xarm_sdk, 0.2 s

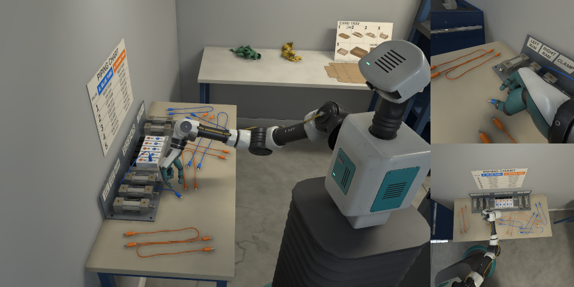R 520 -370 929, -17 44 -88, 93 37 0, 15, tips 15 26 124, 16 68 126, 6 44 74, -10 40 66, -21 39 60. Base. Camera 569 582 1864, -17 -77 -61, -98 20 2
arm.set_servo_cartesian([520.2, -369.6, 928.7, -179.8, -28.1, 111.4])
arm.set_gripper_position(131)
arm.move_thumb(14.9, 25.9, 124.1)
arm.move_index(15.5, 67.8, 125.7)
arm.move_middle(6.4, 43.5, 74.2)
arm.move_ring(-9.7, 40.1, 65.8)
arm.move_little(-21.3, 39.1, 59.8)
base.move(0.0, 0.0, 0.0)

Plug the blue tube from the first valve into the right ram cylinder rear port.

arm.set_servo_cartesian([520.8, -371.1, 920.5, -179.8, -28.2, 119.4])
arm.set_gripper_position(130)
arm.move_thumb(15.1, 26.4, 124.1)
arm.move_index(15.4, 68.2, 125.7)
arm.move_ring(-9.8, 40.2, 65.3)
arm.move_little(-21.2, 39.1, 59.9)
base.move(0.1, 0.1, 0.0)
